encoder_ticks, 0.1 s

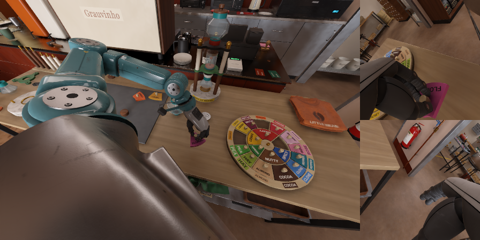R joints -5 49 49 139 55 -108 27, 327 -459 203, 0 0 -100, 94 -34 0, 96, tips 15 -12 123, 21 106 124, 4 106 125. L joints 79 81 -91 136 88 -45 -22, 326 225 91, -1 2 -100, -31 95 2, 7, tips 16 -36 124, 25 -58 125, 6 -57 125. Torso joints 314. Base. Head 52 52. Camera 112 59 523, 39 49 -78, 78 -62 0
1986,2601,2604,3633,2677,814,2359,96,15,-12,123,21,106,124,4,106,125,2948,2971,1008,3590,3044,1538,1796,7,16,-36,124,25,-58,125,6,-57,125,314,0,0,2048,2636,2635

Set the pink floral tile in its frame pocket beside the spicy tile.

1986,2601,2604,3633,2677,815,2358,96,15,-12,123,21,106,124,4,106,125,2981,2817,990,3564,2799,1528,2197,0,16,-42,122,23,-54,124,6,-54,123,314,0,0,2048,2636,2635
